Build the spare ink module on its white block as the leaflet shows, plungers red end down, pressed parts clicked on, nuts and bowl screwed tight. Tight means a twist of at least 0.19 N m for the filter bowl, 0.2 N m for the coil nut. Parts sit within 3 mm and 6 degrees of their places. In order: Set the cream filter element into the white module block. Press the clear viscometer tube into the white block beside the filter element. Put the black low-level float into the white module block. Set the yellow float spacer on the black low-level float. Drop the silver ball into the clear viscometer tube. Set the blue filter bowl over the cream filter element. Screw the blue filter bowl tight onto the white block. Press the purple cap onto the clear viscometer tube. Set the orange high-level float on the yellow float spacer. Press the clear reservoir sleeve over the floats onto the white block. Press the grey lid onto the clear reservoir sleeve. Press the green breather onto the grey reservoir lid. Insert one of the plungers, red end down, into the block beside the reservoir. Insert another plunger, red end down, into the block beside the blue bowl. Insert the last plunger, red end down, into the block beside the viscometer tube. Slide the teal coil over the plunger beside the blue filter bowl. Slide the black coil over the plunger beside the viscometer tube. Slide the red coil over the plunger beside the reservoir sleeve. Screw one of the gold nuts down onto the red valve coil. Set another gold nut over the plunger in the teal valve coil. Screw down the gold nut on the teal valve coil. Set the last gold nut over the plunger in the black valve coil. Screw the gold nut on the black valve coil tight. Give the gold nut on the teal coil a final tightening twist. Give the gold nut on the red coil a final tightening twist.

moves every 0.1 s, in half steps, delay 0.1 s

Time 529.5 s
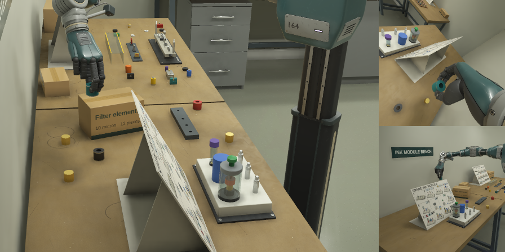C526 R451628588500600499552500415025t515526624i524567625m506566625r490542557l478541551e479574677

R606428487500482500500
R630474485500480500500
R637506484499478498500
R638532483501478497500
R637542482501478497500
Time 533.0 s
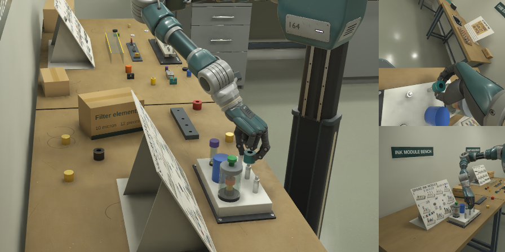C526 R554673575501600500590500456025t515526624i524567625m506566625r490542556l478541551e482590639

hold
R504500503
R503504505
R503508505
R502508504
R503510501
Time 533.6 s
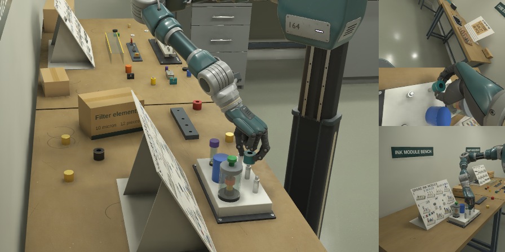C526 R554674576501600500590499456025t515526624i524567625m506566625r490542556l478541551e482591640

R503510501
R504510500
R503510501
R503510501
R503510501
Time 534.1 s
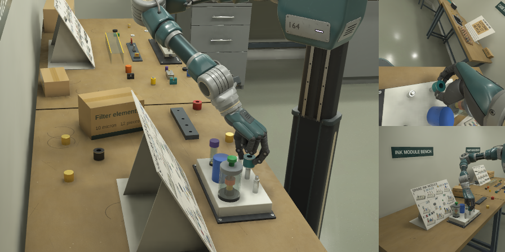C526 R554677576501600500590499456025t515526624i524567625m506566625r490542556l478541551e482593639

R504510500
R504510500
R503508501
R503508501
R503510501
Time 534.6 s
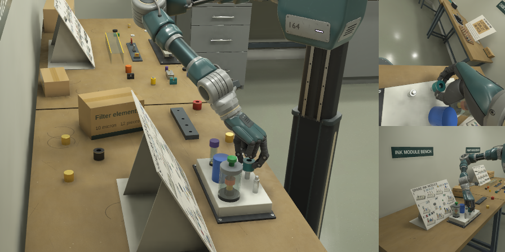C526 R554679576501600500590499456025t515526624i524567625m506566625r490542556l478541551e483594639

R504510500
R503510501
R503510501
R503510501
R503510501
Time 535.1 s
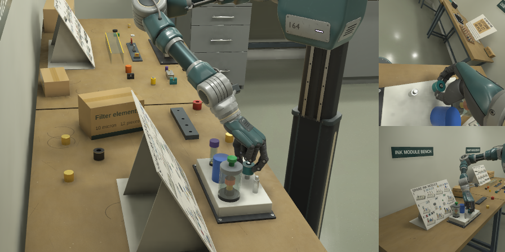C526 R553682576501600500590499456025t515526624i524567625m506566625r490542556l478541551e483596639

R503510501
R503510501
R503510501
R503510501
R504510500
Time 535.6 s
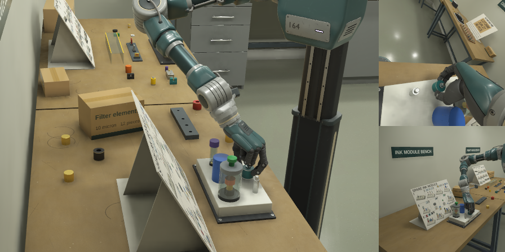C526 R553685576501600500590499456025t515526624i524567625m506566625r490542556l478541551e484597638

R504510500
R503510501
R503498501
hold
hold
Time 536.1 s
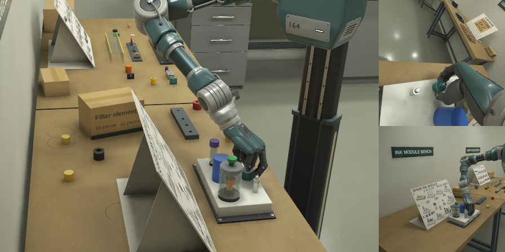C526 R554686576501600500590499456025t515526624i524566625m506566625r490542556l478541551e484598638

hold
Rt500514497i500494499m499494498r500501499
hold
Rt500508498i500496499m500496499
Rt500501500i499499500m501499500r500499500
R503498501t500499500i499501500m501501500
Rt500499500i499502500m500502500
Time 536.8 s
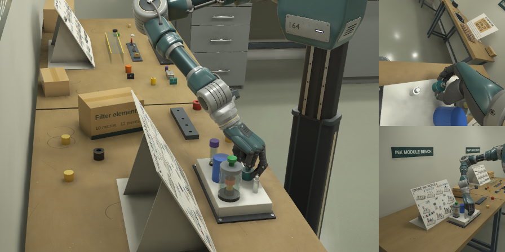C526 R554686576501600500590499456026t515526624i524567625m506566625r490543556l478541551e484598638

R503498501t500498500i500502500m500502500
R503496501t500498500i500503500m500502500
R503490501t500497500m500503500
R503478501t500497500i500503500m500504500r500500503l501498502
R502460504r500499504l501498505
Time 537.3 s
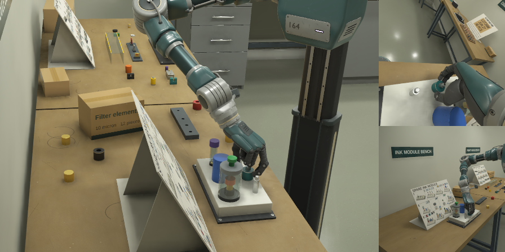C526 R553684576501600500590499456033t515522624i524571626m506570625r490542556l478541551e484598638

R495436507i500502500m500502500r500498507l500498505
R480418522l500499503
R456412546500504500500r500499504l500500502
R433424570500508500500l501500502
R413450587502508499500r500500502e486462641
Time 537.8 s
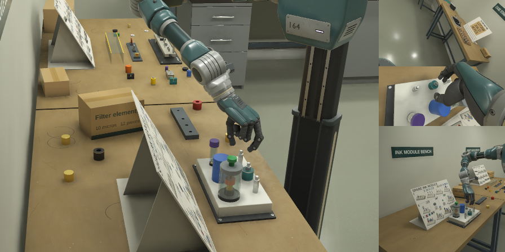C526 R547666582501600499589499454037t515521624i524573626m506573625r490540564l478539557e480588648

R398476590503510501500r500500502l500500502e500470645
R389492581503510501500
R380496568501512502500
R370498553500512500500
R366498542500512500500
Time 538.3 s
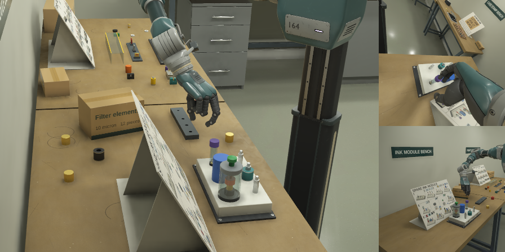C526 R518661603500600500584499446037t515521624i524573626m506573625r490540566l478539559e480582684

R363498527503512501500
R361496519503512501500
R360498513501512502500
R362500512501512502500
R363510511501510502500e488502464
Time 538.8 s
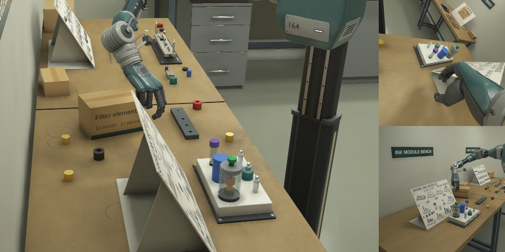C526 R478661609501600500577499436037t515521624i524573626m506573625r490540566l478539559e483582692

R368526511501510502500
R380554509499508503500
R406578507501506502500
R441588504501504502500
R472582503
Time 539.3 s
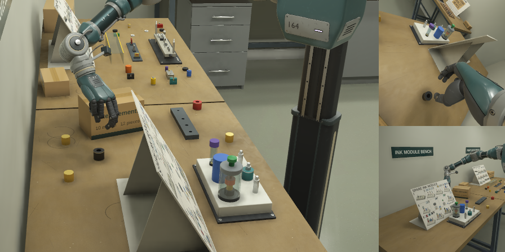C526 R450676611501600500573499432037t515521624i524573626m506573625r490540566l478539559e479589676

R493564504
R501538502
R503516501
hold
hold
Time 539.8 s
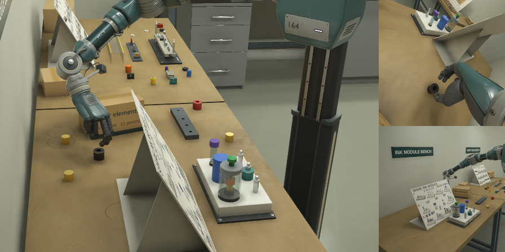C526 R449685611501600500573500431037t515521624i524573626m506573625r490540566l478539559e480594672

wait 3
R504512500
R504526498
R504538498
R503540501t500503500i500496500m500497500
R504534503t500505500i500494500m500495500
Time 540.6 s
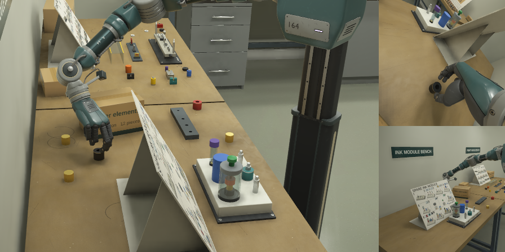C526 R449691611501600500573500431037t515521624i524573626m506573625r490540566l478539559e480598669

R503522501t500505500i500494500m500495500
R504510500t500505500i500494500m500495500
Rt500505500i500499500m500495500
Rt501505499i499497499m500498499
Rt501511497i499495498m500497498r500500497l501501498
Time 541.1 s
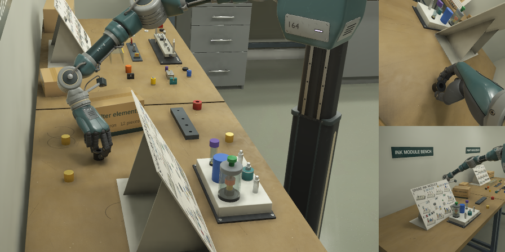C526 R449695611501600500573500431027t515525625i524567626m506567626r490540566l478539559e481601666

Rt502515496i499492498m500494497
Rr500500497l501501497
R504494500i499492498m500493498r500500497
R504482500r500500497l500500498
R504464500t501514496r500500497l500500498
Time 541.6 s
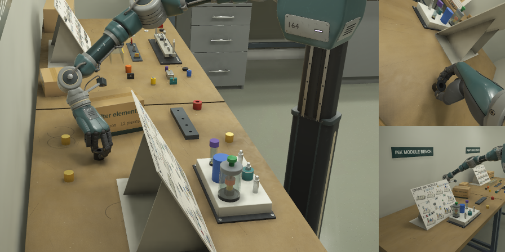C526 R449695611501600500573500431025t515526624i524567625m507567625r490540562l479540556e481601666

R512438501
R523418501r500500497l500501498
R551404498500498500500
R581402495500494500500
R610420494500490500500r500501498l500501498e508450566
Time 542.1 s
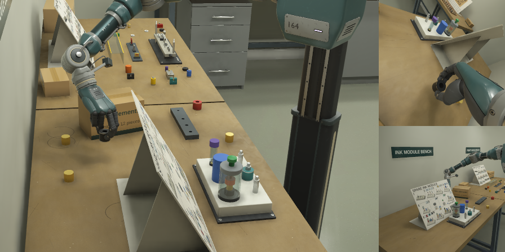C526 R458675611500600500574500433025t515526624i524566625m507567625r490540558l479541553e480587681

R630442492500488500500e509464552
R640466491501486497500
R644478489501486497500r499502499
R645486487501486497500
R645486482500486500500
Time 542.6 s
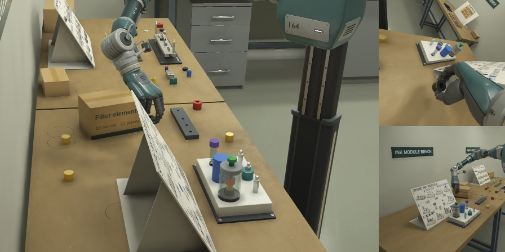C526 R492665608500600501581500442025t515526624i524566625m507567625r490542556l478542551e482582691

R643486479500486500500
R643484474499486498500
R640484469501486497500e483498443
R635486465501488497500
R622490460500490500500
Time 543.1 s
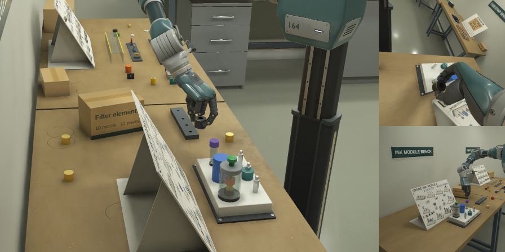C526 R524662602500600501587500451025t515526624i524566625m507567625r490542556l478542551e480582684

R609498463499492498500
R592514469499492498500
R574530477
R549540485500498500500
R528542492
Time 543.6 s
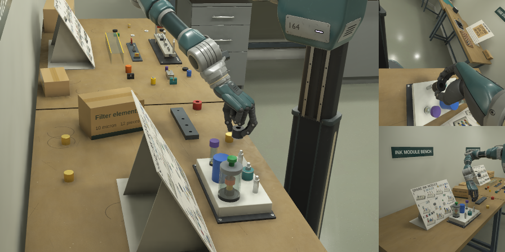C526 R548666594501600501590500457025t515526624i524566625m507567625r490542556l478542551e478585661

R512536498e504516482
R504526500
R504512500
hold
hold
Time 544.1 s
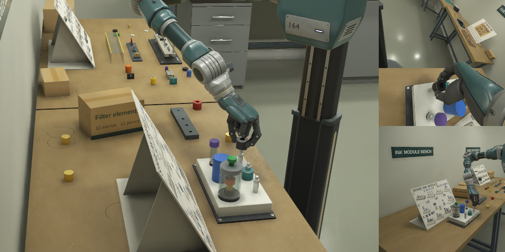C526 R550672593501600501590500457025t515526624i524566625m507567625r490542556l478542551e479589656

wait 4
R502502499
R500506500499500498500
R500508500
R502508499
R504510500
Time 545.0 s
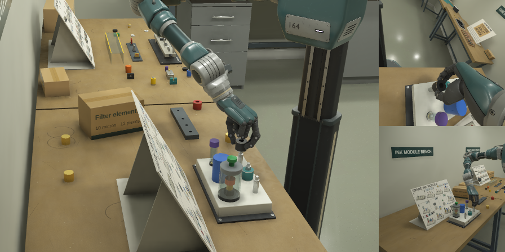C526 R549674593502600501590499457025t515526624i524566625m507567625r490542556l478542551e479590656

R504510500
R503510501
R503510501
R503510501
R504510500
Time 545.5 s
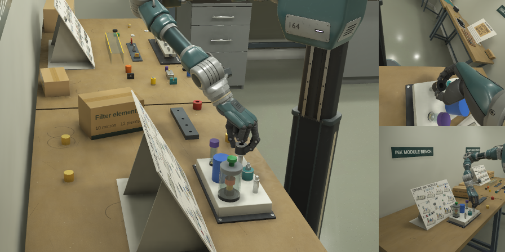C526 R549677593502600501590499457025t515526624i524566625m507567625r490542556l478542551e479591656

R504510500
R503498501
hold
hold
hold
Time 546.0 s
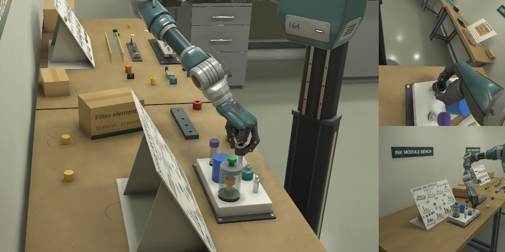C526 R549677593502600501590499457025t515526624i524566625m507566625r490542556l478542551e479591656

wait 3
R503502501
hold
R502502499
R504502498
R506502499
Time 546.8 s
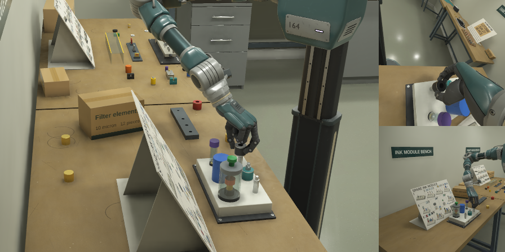C526 R549677593502600501590499457025t515526624i524566625m507566625r490542556l478542551e479592656

R507502501
R508502502
R507502505
R505500504
R500498504
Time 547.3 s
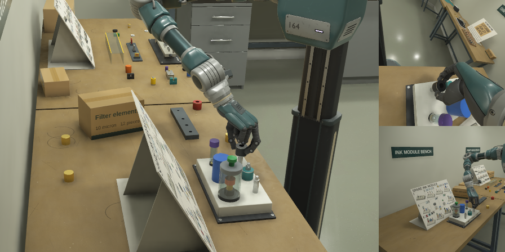C526 R550677593502600501590499457025t515526624i524566625m507566625r490542556l478542551e479592655

R499498503
R498498501
R499500498
R499500498
R502502499
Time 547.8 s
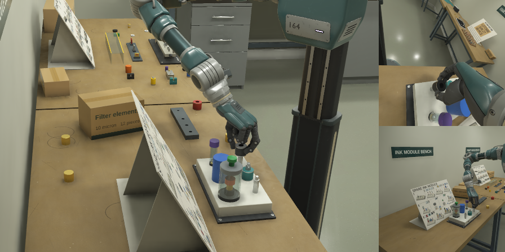C526 R549677593502600501590499457025t515526624i524566625m507567625r490542556l478542551e479592656

R504504500
R504508500
R504510500
R503510501
R503510501
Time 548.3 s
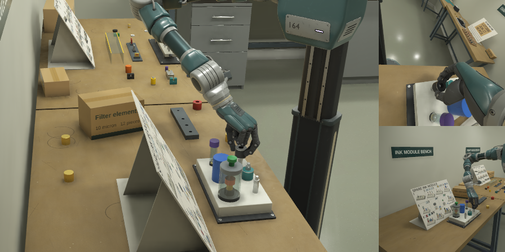C526 R550679593502600501590499457025t515526624i524566625m507567625r490542556l478542551e479593655

R502510499
R502512499
R503510501
R503510501
R503510501
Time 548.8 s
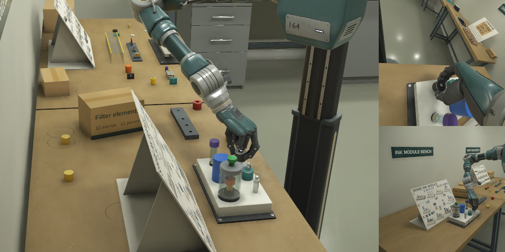C526 R550682593502600501590499457025t515526624i524566625m507567625r490542556l478542551e480594655

R502510499
R502510499
R503510501
R503510501
R503510501
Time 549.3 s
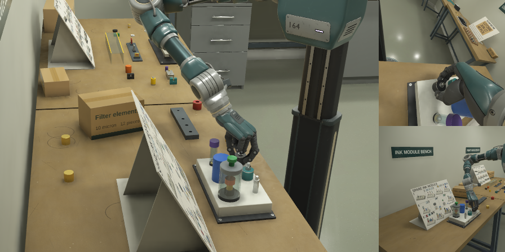C526 R550685593502600501590499457025t515527624i524567625m507567625r490542556l478542551e480596654

R503510501
R502510499
hold
hold
Rt501510498i499494499m499495499r500501500
R503502501t500503500i500498500m500498500r500501500
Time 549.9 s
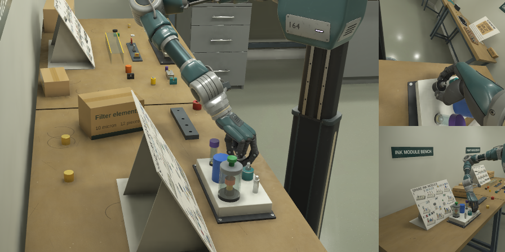C526 R550686593502600501590499457026t515526624i524567626m506567625r490543556l478542551e480597654

Rt500499500i500501500m500501500r500499500
Rt500499500i500501500r500499500
R503500501t500498500i500502500m500502500
R503494501t500498500i500502500m500502500
R504482503t500497500i500504500m500504500
R503468505t500499500i500501500m500502500e494478510
R499450523t500498500i500503500m500503500r500500503l501498502e490466532
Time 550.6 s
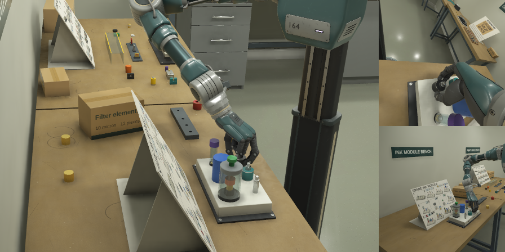C526 R549685593502600501590499457033t515523624i524571626m507571625r490542556l478542551e480595655

R492440549500498500500t500498500r500499504l500499503e489460565
R483448588500496500500r500499507l501498506e493460606
R477466619500492500500e504466636
R473488637500490500500r500500504l500500503e522474652
R472504639501490502500r500500502l500500502
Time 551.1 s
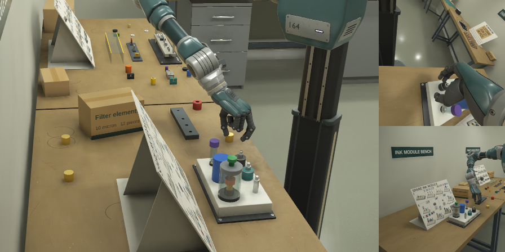C526 R546673609502600500591499460037t515521624i524573626m507573625r490541563l479539557e479587674

R472514639501488502500r500500502l500500502
R470516640501486502500
R468516641501486502500
R468516641503486501500
R470516640503486501500
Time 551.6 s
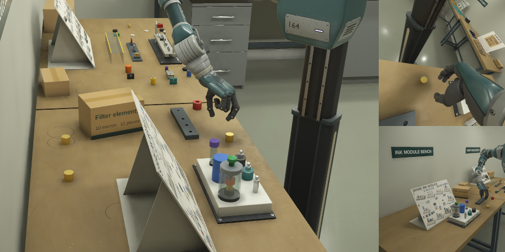C526 R537676645501600499595499469037t515521624i524573626m507573625r490541565l478539559e494580712

R468518641501486502500
R468518641501488502500
R468516641503488501500
R469516639503488501500e564470539
R468518632503490501500e555478532
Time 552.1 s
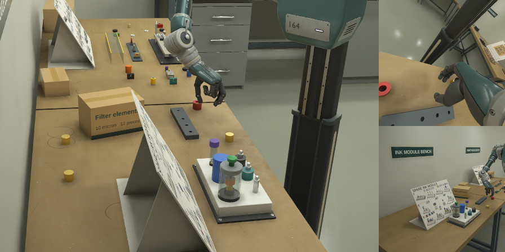C526 R528680685500600499598499481037t515521624i524573626m507573625r490541566l478539559e518568735

R472518614501492502500
R479518593500494500500
R484518560
R489516535503498501500
R495508512
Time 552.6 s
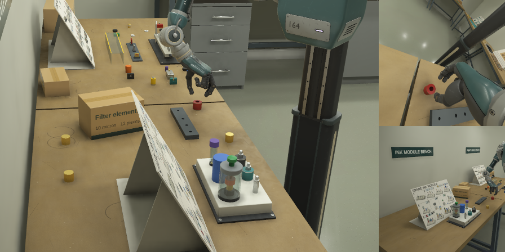C526 R523685710500600499599499486037t515521624i524573626m507573625r490541566l478539559e524566738

R499502503
hold
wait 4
R500500496
R499500494
hold
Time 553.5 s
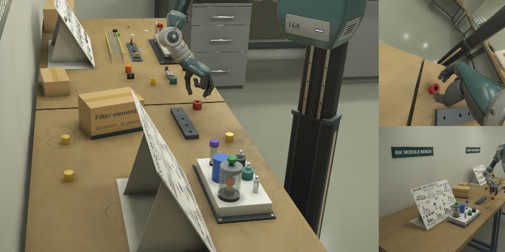C526 R522686711500600500599500487037t515521624i524573626m507573625r490541566l478539559e523566738

hold
hold
R500510496
R501524493
R501534493e456516476
R500538496500498500500t500502500i500496500m500497500e447514469
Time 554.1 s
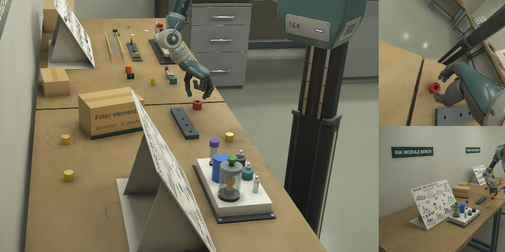C526 R522689710500600500599500486037t515521624i524573626m507573625r490541566l478539559e519568735

R501532497t500505500i500494500m500495500e452514469
R501522497i500494500m500495500e468510478
Rt500504500i499494500m500495500
R502502499t500504500i499498499m500495500
Rt501501500i499497499m500499500
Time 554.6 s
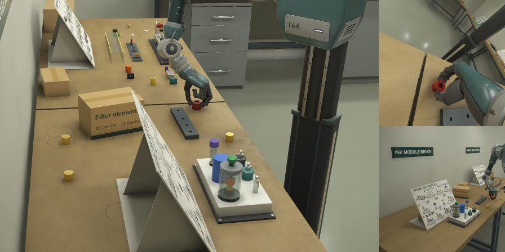C526 R522695709500600500599500487027t515525624i524567626m507567625r490541566l478539559e512570731

Rt501507499i500496499m500499499r500500499l500500499
Rt501510498i500494499m500497498r500500497l501500497
hold
R501498497t501510498i499493499m499495499r500500497
R503490489r500500497l501500498
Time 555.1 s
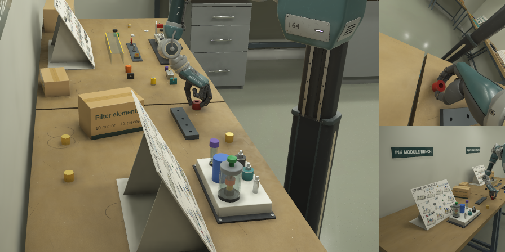C526 R522695710500600500599500487025t515526624i524566626m507566625r490541563l479539557e512570731

R507482478l500500498e499490498
R513474457500502500500r500500497l500500498e486484487
R518470432500504500500l500500498e478486480
R524468404500504500500t501512497i499493498r500501497l500501498
R527468384500506500500t501514497i499492498m500495498l500501498
